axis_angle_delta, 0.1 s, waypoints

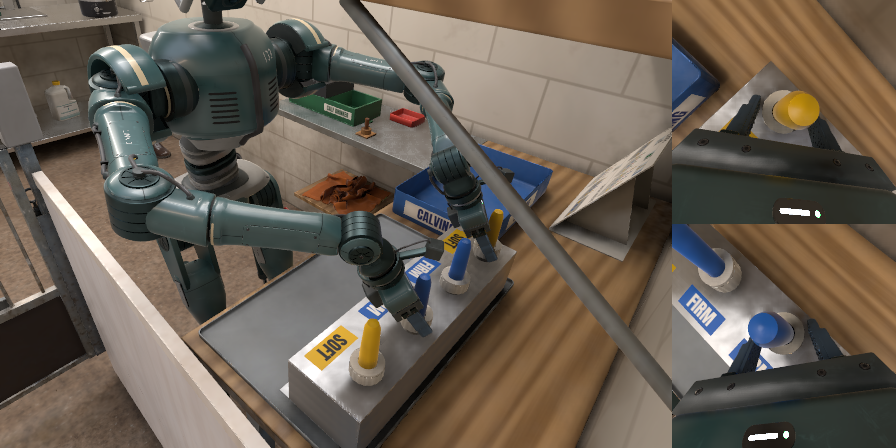R 628 -65 147, 32 44 -84, 82 -57 0, 63. L 632 208 144, 46 30 -84, 55 -84 0, 63. Base. Camera 844 -551 690, -52 62 -58, 75 67 5

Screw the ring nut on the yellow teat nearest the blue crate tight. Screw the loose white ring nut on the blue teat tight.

right position: 0.1 0.1 0.0; rotation: -0.03 0.00 1.00 20.0
left position: 0.0 -0.1 0.0; rotation: 0.00 0.00 1.00 19.5
base: 0.0 -0.1 0.0
